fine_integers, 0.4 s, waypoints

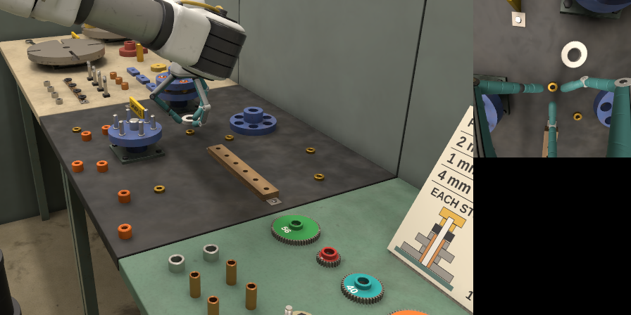R 574 14 10, -1 0 -100, 75 -66 -1, 35, tips 0 -24 167, 20 13 168, -20 13 168. Base. Camera -199 -910 524, 64 63 -44, 71 -71 1
57394,1441,960,-28562,-13006,171,3477,0,-2368,16714,2027,1266,16826,-2016,1261,16791,0,0,0

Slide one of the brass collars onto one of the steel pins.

57526,1390,849,-28587,-12971,41,3367,0,-2324,16714,2029,1174,16727,-2030,1175,16694,8,-4,1
